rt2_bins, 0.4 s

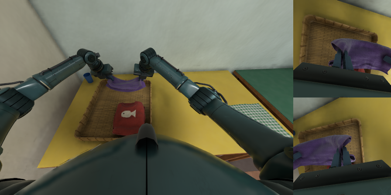R 616 37 169, 34 21 -92, 7 -98 -20, 7. L 620 233 167, 34 -22 -91, -8 -98 20, 8. Base. Head 0 50. Camera 106 0 588, 64 0 -77, 0 -100 0

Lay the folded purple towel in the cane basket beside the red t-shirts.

0 128 128 128 128 128 128 243 128 128 128 128 128 128 240 127 148 127 128 128
